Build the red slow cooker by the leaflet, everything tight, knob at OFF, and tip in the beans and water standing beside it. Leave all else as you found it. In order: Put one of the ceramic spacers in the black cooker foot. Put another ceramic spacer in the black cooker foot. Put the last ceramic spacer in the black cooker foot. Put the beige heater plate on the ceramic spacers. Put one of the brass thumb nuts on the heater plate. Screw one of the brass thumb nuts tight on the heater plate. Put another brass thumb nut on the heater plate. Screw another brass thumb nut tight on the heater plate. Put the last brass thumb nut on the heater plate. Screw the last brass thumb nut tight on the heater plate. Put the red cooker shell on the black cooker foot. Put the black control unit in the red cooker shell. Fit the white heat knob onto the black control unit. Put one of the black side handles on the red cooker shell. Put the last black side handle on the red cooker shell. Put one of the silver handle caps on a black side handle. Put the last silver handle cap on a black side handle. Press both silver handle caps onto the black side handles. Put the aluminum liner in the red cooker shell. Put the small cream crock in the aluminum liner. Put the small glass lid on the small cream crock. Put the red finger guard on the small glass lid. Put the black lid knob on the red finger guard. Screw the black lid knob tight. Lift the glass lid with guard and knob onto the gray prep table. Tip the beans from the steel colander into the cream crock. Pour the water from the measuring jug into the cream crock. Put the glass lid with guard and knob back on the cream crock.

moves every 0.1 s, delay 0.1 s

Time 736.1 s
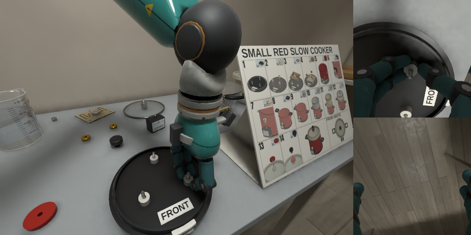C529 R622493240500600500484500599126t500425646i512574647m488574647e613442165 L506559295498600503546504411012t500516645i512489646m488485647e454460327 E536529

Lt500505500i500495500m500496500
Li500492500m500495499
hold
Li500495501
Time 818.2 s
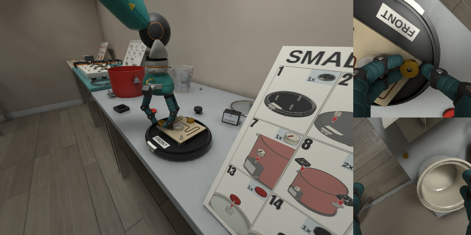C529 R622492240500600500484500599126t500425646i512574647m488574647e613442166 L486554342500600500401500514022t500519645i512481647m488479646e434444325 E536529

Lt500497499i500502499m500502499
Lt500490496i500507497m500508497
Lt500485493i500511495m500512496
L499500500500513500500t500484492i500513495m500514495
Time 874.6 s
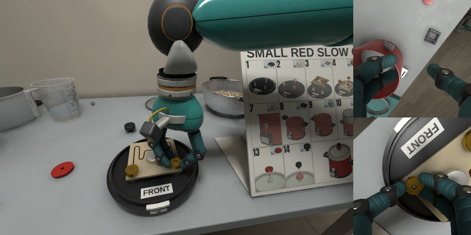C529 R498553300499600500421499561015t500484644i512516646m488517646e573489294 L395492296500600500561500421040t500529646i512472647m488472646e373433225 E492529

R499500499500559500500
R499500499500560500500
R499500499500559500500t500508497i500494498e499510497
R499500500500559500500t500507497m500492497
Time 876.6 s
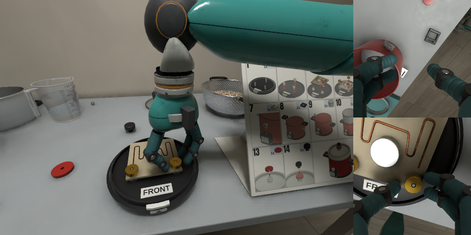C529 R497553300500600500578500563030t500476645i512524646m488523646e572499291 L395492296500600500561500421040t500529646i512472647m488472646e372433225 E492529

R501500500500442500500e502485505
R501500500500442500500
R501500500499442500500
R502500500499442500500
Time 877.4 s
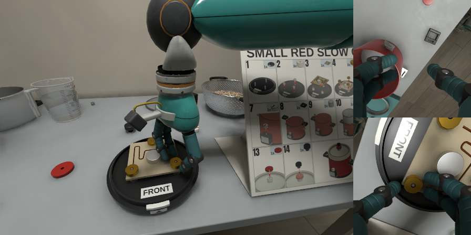C529 R498552300499600500421500561030t500476645i512524647m488523646e573487295 L395492296500600500561500421040t500529646i512472647m488472646e372433225 E492529

R500500501500442500500
R500500501500442500500
R500500501500442500500
R500500502500442500500
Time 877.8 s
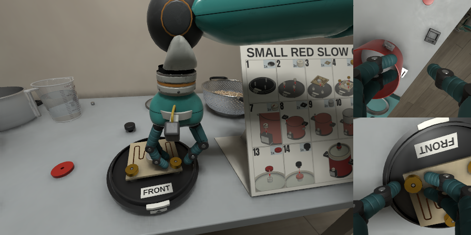C529 R498552301500600500400500491030t500476645i512524647m488523646e573484295 L395492296500600500561500421040t500529646i512472647m488472646e372433225 E492529

R499499502500443500500e498489502
R499501501500443500500
R499502501500442500500
R499503500499442500500t500504501i500494500m500496501
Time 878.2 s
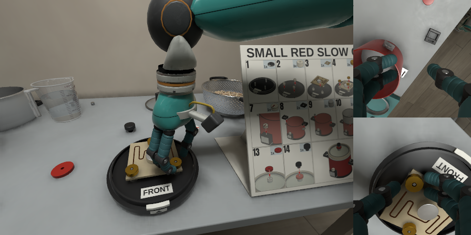C529 R498553301499600500450500413030t500476645i512524647m488523646e572480296 L395492296500600500561500421040t500529646i512472647m488472646e373433225 E492529

R498501500500442500500
R499501500500451500500t500504500i500494500m500495500
R499500500500472500500t500502499i500498499m500498499
Rt500508496i500493497m500494497
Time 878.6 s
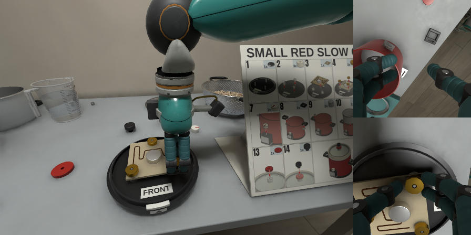C529 R497553301500600500523500403022t500480646i512519647m488519647e571479297 L395492296500600500561500421040t500529646i512472647m488472646e372433225 E492529

Rt500515493i500488495m500488495
Rt500521490i500482493m500483493
R501499500500509500500i500482493m500484494e500497500
R501499500500531500500t500520491i500481492m500483493
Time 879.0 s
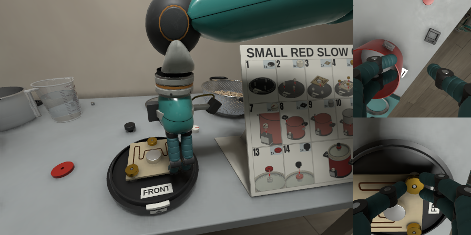C529 R497554301500600500526500403014t500485643i512517646m488516645e571479297 L395492296500600500561500421040t500529646i512472647m488472646e372433225 E492529

R502499499500550500500
R502500499500558500500
R502500499500559500500t500523488i500480491m500481492
R501500498500559500500t500524488i500479491m500480492e502505499
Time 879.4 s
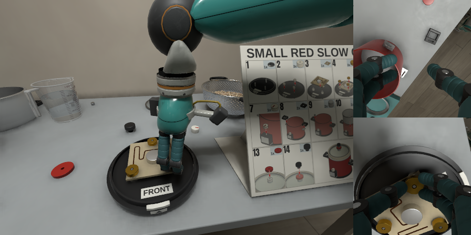C529 R498554301499600500465500407013t500485643i512516646m488516645e572481296 L395492296500600500561500421040t500529646i512472647m488472646e373433225 E492529

R501500498500559500500
R501500498499560500500
R500500498499560500500
R500500498500559500500
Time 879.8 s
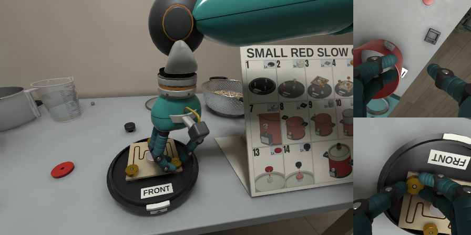C529 R498553301499600500402499478013t500486643i512516646m488516646e573485295 L395492296500600500561500421040t500529646i512472647m488472646e372433225 E492529

R499501498500558500500
R499501498500559500500e500509498
R499502498500560500500
R499503499500559500500
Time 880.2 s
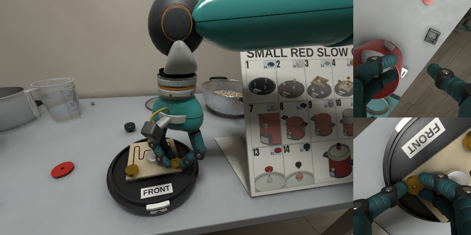C529 R498553300500600500414500551013t500486643i512516646m488516646e573488294 L395492296500600500561500421040t500529646i512472647m488472646e372433225 E492529

R499503499500558500500
R499503499500558500500e499511497
R499503500500557500500
R499503500500556500500
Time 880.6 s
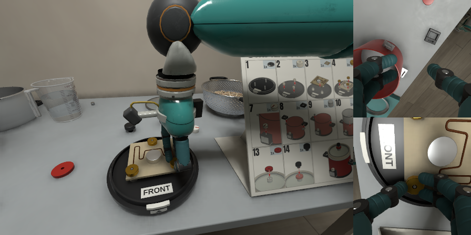C529 R497554300499600500483500599013t500486643i512516646m488516646e573493293 L395492296500600500561500421040t500529646i512472647m488472646e372433226 E492529

R499503501500556499500
R499503501500557499500
R500503501500557500500e498513495
R500503501500557500500t500522489m500480491
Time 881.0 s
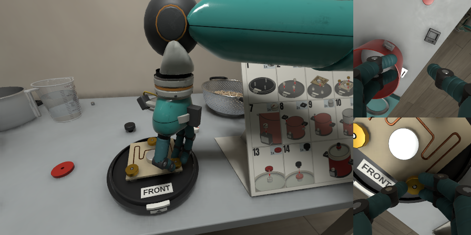C529 R497553300500600500569500573013t500486643i512516646m488516646e572499291 L395492296500600500561500421040t500529646i512472647m488472646e372433226 E492529

R501503501500549499500
R501503500500528499500
hold
hold
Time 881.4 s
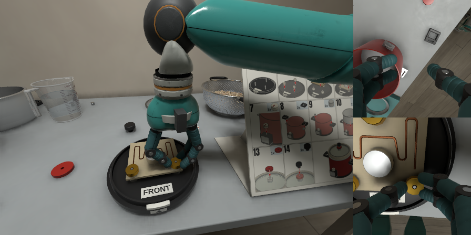C529 R496553301500600500597500526013t500485643i512515646m488516646e571503289 L395492296500600500561500421040t500529646i512472647m488472646e372433225 E492529

R502501499t500520491i500483493m500482493
R502499499t500508497i500493498m500492498
Rt500499500i500501500m500501500
Rt500498500i500502500m500502500
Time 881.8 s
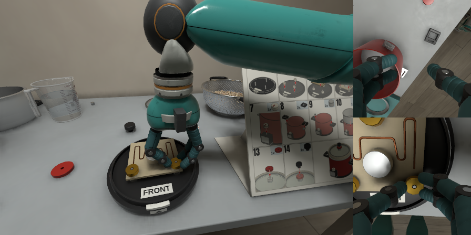C529 R497553301500600500597500526015t500484644i512516646m488517646e571503289 L395492296500600500561500421040t500529646i512472647m488472646e372433225 E492529

R501500500t500498500i500503500m500503500
Rt500497500i500504500m500503500
Rm500503500
hold
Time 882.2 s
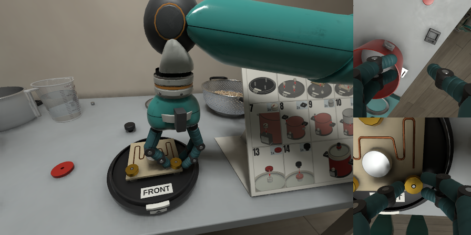C529 R497553301500600500597500526022t500481644i512520646m488520646e571503289 L395492296500600500561500421040t500529646i512472647m488472646e372433225 E492529

Rt500498500i500502500m500502500
Rt500497501i500502500
Rt500497501i500502500m500502500 Lt500504501i500496501m500496501
Rt500497501 Lt500523502i500477502m500477503
Lt500549496i500453497m500451497
Lt500560484i500442488m500442488
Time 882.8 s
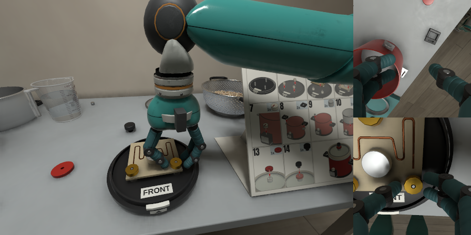C529 R497553301500600500597500525029t500477645i512523646m488523646e571503289 L395492296500600500561500421066t500542648i512460649m488459649e372433225 E492529

Lt500548479i500448480m500449480
Lt500529482i500467482m500469482
hold
Lm500494495
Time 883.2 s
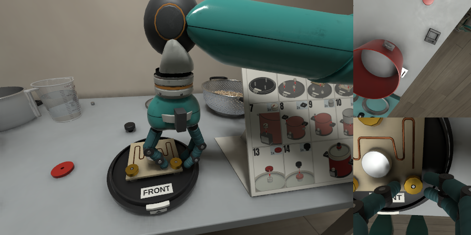C529 R497553301500600500597500525030t500476645i512523646m488523646e571503289 L395492296500600500561500421126t500592633i512404633m488404633e372433225 E492529

Lt500506495
Lt500502497
R500495500 L495503501500498500500t500492506i500509505m500510506
R500485500 L487508502500493500500t500488510i500513509m500513509
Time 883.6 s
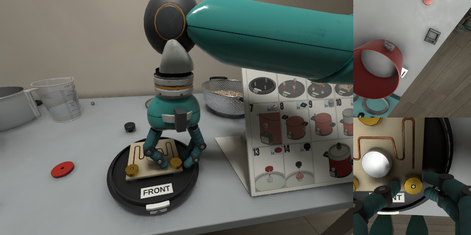C529 R497553301500600500597500525030t500476645i512523646m488523646e571503289 L395492296500600500561500421126t500602626i512398629m488399629e372433225 E492529

R502473500t500495500i500505500m500505500 L477515504500487500500t500489510i500513508m500513508
R507462498 L467521506500482500500t500489509i500511508m500510507
R516456498e515473507 L458526508500477500500t500493505i500508505m500507505
R527454497e529455509 L452529509500474500500t500493504i500507504m500506503
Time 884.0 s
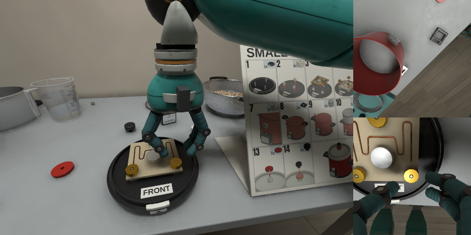C529 R498543300500600500597500526036t500473645i512526646m488526646e572498291 L386498298500600500574500432126t500589637i512412638m488413638e371436225 E492529

R535453497e538445506 L450531510500472500500
R538454497499500500500e540446500 L449532510500472500500t500487506i500510505m500510504
R539454498e540448493 L452529509501474501500t500499501i500501501m500501501
R540456500e539454487 L458526508501477501500t500489505i500510504m500509504
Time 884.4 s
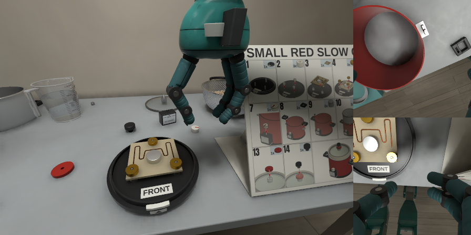C529 R512523299500600501597500526040t500471645i512528646m488528646e586478293 L364511302501600499594499467126t500581642i512419642m488420642e371441229 E492529

R544459502e540465481 L468523506501482501500t500504498i500498499m500497499
R548466505e542467474 L481520504500489501500m500497499
R551470508499499500500e542469470 L492514502i500495498
R551471511 L498506501t500503499
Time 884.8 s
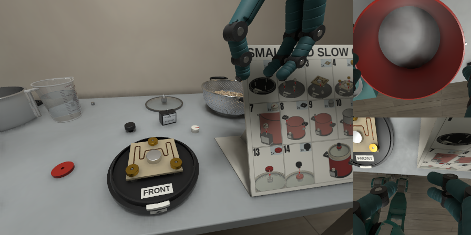C529 R531506300500600500597500526040t500471645i512528646m488528646e604461285 L351521304500600499600500493126t500579643i512422644m488422643e372446235 E492529

R550473514
R549473518 L500499500501500500500
R550478522 L500500500
R550486526
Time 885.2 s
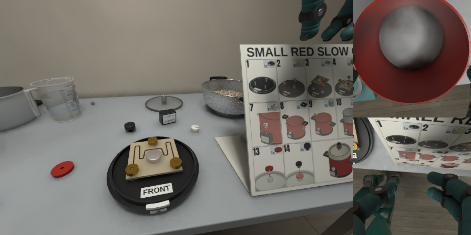C529 R555493307499600500596501527040t500471645i512528646m488528646e620451270 L350522304500600500600500493126t500582642i512420643m488420643e371447235 E492529

R547494527
R542502526
R532505522
R522505516
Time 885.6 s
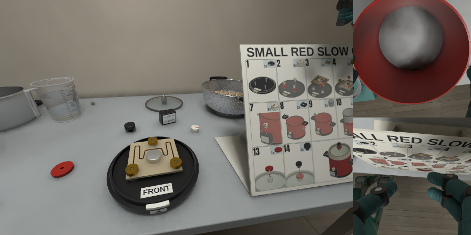C529 R572490317499600499596501527040t500471645i512528646m488528646e623451266 L350522304500600500600500493126t500582642i512420643m488420643e371447235 E492529

R513503511
hold
R501500501
hold
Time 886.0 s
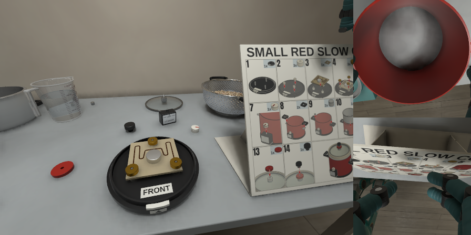C529 R578492322500600499596500527040t500471645i512528646m488528646e624452265 L350522304500600500600500493126t500582642i512420643m488420643e371446235 E492529

hold
L499508499
L498516497500499500500
L499521498
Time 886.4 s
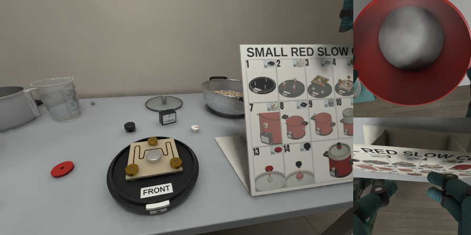C529 R579492322500600500596500527040t500471645i512528646m488528646e624452265 L350524304500600500600500493126t500582642i512420643m488420643e371447235 E492529

L500522499
L500523500
L500523500
L500520500
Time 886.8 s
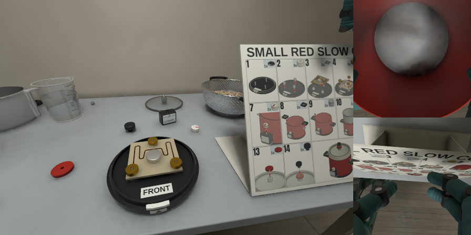C529 R578492322500600500596500527040t500471645i512528646m488528646e624452265 L349535303500600500600500494126t500582642i512420643m488420643e371452237 E492529

L500516500t500503498i500497498m500497498
L500510500t500511492i500488492m500489492
Lt500519485i500479487m500479487
Lt500517486i500481488m500481488
